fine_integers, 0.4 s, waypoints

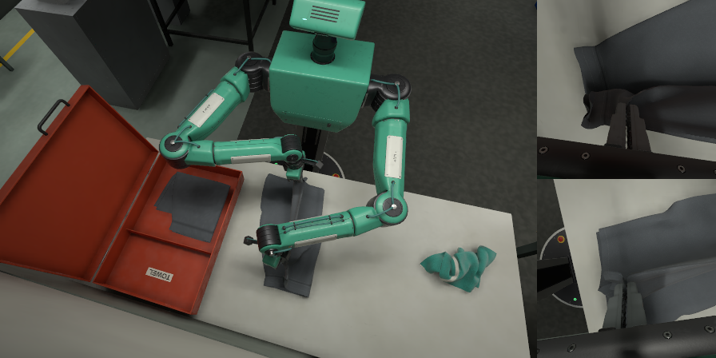R 342 8 971, 0 21 -98, 100 0 0, 3. L 649 9 922, 4 21 -98, -98 18 0, 3. Base. Camera 835 50 1944, -42 -15 -89, -26 96 -4
34177,753,97139,-21037,-21149,-2298,349,64903,947,92238,-18993,22851,2019,347,0,0,0

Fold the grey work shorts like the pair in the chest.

34188,699,97144,-21021,-21141,-2294,0,64980,3664,92187,-18997,22844,2037,0,28,-2736,15
